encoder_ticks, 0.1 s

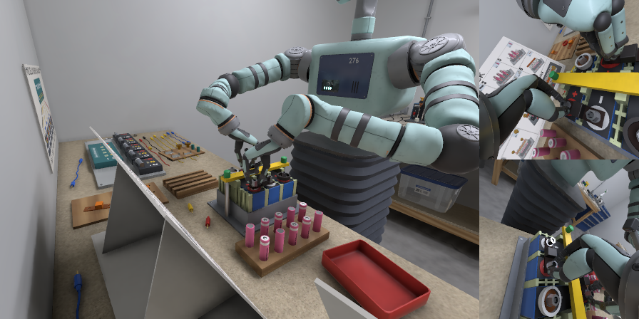R joints 68 31 -67 75 144 -106 -61, 418 -49 123, 0 0 -100, -84 55 0, 5, tips 13 27 104, 13 50 105, 6 37 55. L joints 47 36 -50 107 63 -84 59, 469 56 122, 0 0 -100, -84 54 0, 3, tips 13 -29 104, 13 -52 105, 6 -37 55. Torso joints 352. Base. Camera 822 482 378, -54 -77 -34, -82 57 2
2826,2401,1289,2903,3681,847,1357,5,13,27,104,13,50,105,6,37,55,2586,2462,1474,3268,2766,1090,2721,3,13,-29,104,13,-52,105,6,-37,55,352,0,0,2048

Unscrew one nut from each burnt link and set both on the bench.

2775,2483,1313,3033,3536,1072,1540,6,13,26,104,13,53,105,6,37,55,2611,2494,1480,3191,2974,1222,2285,5,13,-27,104,13,-54,105,6,-37,56,351,0,0,2048
